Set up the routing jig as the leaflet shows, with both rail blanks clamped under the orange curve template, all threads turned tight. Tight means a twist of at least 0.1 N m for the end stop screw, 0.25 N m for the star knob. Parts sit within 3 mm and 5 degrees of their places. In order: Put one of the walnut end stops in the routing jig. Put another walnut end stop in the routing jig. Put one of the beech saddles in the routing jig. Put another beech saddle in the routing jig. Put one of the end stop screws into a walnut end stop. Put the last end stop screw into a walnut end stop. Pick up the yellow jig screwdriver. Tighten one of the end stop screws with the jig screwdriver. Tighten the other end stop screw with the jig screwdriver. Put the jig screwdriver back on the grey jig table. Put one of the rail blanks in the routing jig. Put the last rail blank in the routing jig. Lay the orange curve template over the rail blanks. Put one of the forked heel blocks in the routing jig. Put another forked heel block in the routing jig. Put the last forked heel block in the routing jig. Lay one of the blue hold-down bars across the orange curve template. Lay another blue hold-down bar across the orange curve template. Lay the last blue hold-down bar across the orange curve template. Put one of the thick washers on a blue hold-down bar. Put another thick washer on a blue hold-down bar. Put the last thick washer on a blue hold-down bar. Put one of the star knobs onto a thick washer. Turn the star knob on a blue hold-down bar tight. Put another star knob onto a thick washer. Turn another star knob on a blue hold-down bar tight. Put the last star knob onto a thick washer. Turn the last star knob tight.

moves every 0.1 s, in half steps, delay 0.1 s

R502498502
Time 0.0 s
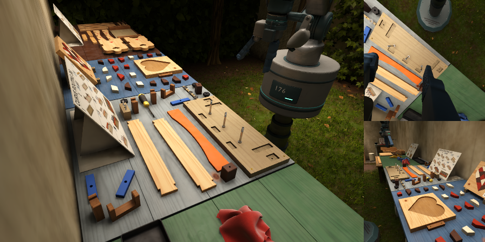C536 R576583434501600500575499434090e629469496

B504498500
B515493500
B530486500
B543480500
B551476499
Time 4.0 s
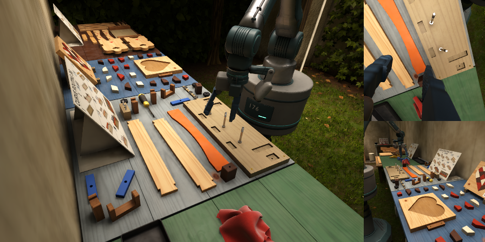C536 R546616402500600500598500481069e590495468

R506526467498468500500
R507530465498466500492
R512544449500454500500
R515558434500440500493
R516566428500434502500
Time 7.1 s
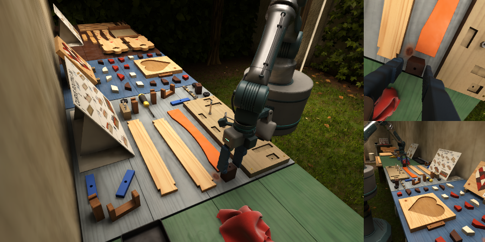C536 R550643378500600500585500553048e584518442

R498520502
R498508500
hold
hold
R502498502500500500460
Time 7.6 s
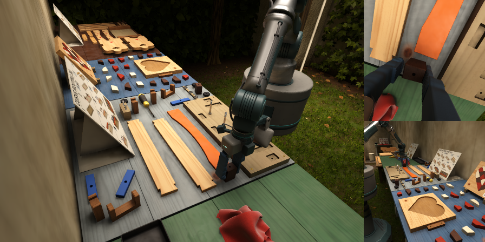C536 R550650378500600500585500553048e583521440

R502498502500500500460
R500498502500500500460
R499496504500500500460
hold
hold
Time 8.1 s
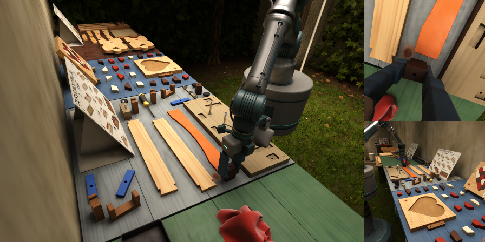C536 R550650378500600500585500553039e583521440

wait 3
R504482503
R507466505
R526444513498502500500
R548436525500504500500
R573444536500504500500
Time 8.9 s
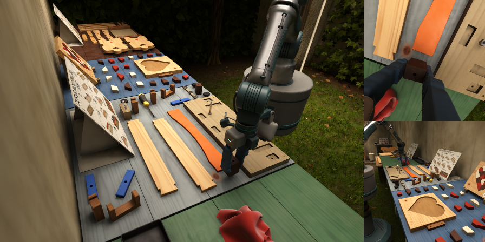C536 R553643379500600500585500552039e585517443

R586462543500504500500
R578480539500504498500
R562488530502504498500
R545496523
R539498520500502498500
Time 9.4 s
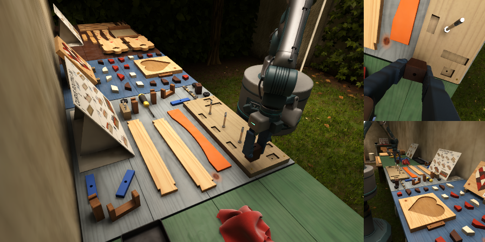C536 R570636387500600500587500549039e596505450

R550498526498504500500
R567498535500504500500
R580500539500504500500
R580502539500504500500
R561508532500504498500
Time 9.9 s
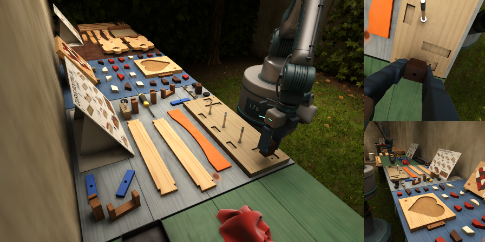C536 R586636394499600500589500546039e604500454

R539510522
R517506509
hold
hold
hold
R500512502500500502500
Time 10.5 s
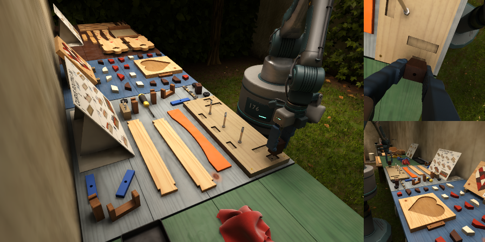C536 R593638398500600500589500545039e608498455

R500528502
R499532504
R498522502
R499516504
R500514502
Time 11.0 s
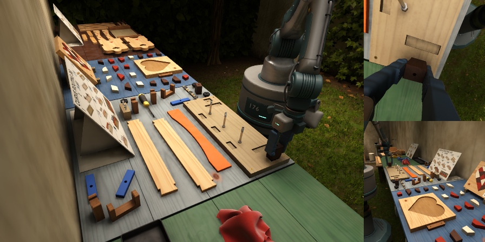C536 R593644398499600501589500545039e607501451

R499508504
hold
hold
hold
R499498504500502500510
hold
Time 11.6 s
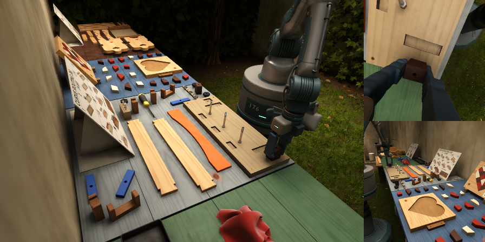C536 R593646398499600500589500545039e607502450

hold
R500498502
hold
hold
hold
R502476502
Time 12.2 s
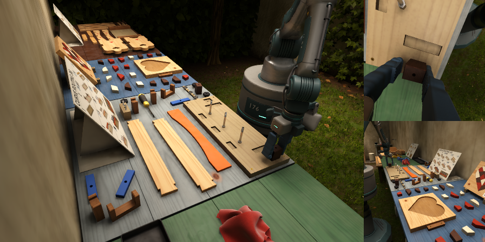C536 R593646398499600500590500544049e607502450

R503450505
R503416505
R498396510500502500500
R484392530500512500500
R470406560502524498500
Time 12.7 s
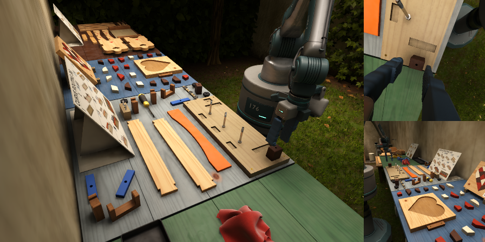C536 R593629399499600500590501543049e609495459

R455442589503536496500
R443476607503544496500
R439504617503548496500
R439514619502550498500
R439518619502550498500
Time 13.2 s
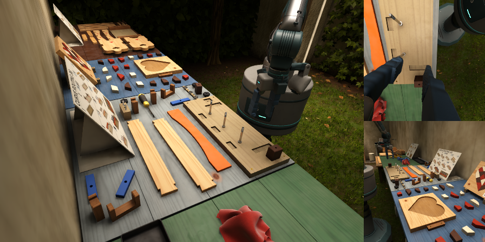C536 R581620422502600500599497511049e608486479

R439518619502550498500
R439518619505550497500
R439518619505550497500
R439518619504550499500
R439518619506548499500
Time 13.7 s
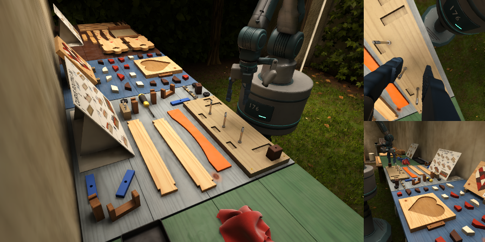C536 R566625451506600500595494468049e602483490

R441518619506548499500
R441518619506550499500
R439518619508550500500
R439518619508550500500
R439518617508548500500
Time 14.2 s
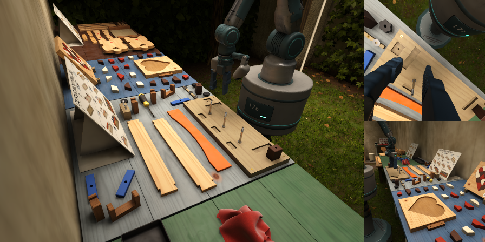C536 R551629480509600501573494432049e593484499

R441516619508548500500
R441518619508548500500
R441518617510550500500
R447520608510544500500
R454522593508538500500
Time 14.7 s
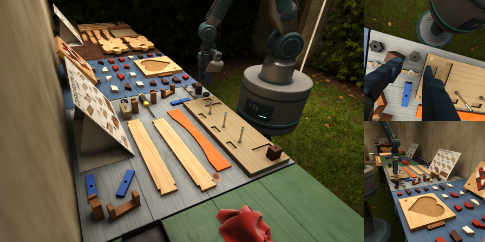C536 R536634509512599501538497408049e580488510

R467522567506528499500
R480518543506518501500
R492510519
R499504506
hold
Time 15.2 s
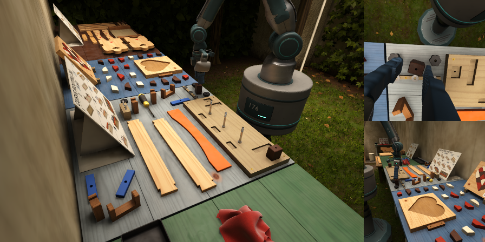C536 R530638521513599502521500402049e571493517

R502498500500500500500
hold
hold
R498506498500502500500
R497516493
